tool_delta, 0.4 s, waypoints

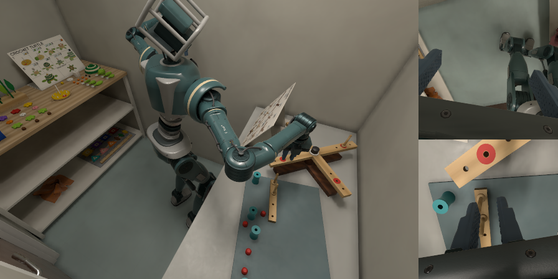R 335 682 566, 1 100 9, 100 0 -10, 23. L -177 514 1283, 0 100 1, 60 0 -80, 110. Base. Camera 865, 0 71 70, 100 0 0

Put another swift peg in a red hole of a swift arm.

R404462541500491512500 B500500500
